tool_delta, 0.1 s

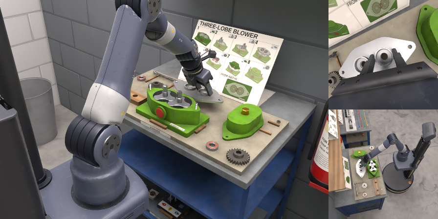R 163 591 1103, 38 87 32, 65 -1 -76, 51. Base. Camera 685, 0 53 85, 100 0 0

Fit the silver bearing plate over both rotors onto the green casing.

R503502450501500500490 B500500500
